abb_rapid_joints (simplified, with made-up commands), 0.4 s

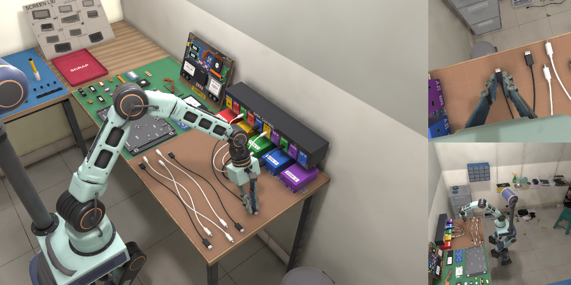R joints -13 36 -35 97 0 46 73, 531 -209 24, 1 -34 -94, -100 -1 0, 16. Torso joints 234. Base. Camera -32 -771 1082, 42 59 -69, 80 -59 -1
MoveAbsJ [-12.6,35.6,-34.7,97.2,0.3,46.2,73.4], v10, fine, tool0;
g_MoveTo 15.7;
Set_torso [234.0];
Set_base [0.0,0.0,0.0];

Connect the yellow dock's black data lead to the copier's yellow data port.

MoveAbsJ [-14.4,31.0,-34.5,96.4,-2.1,49.5,70.0], v150, fine, tool0;
g_MoveTo 0.0;
Set_base [0.3,0.0,0.0];
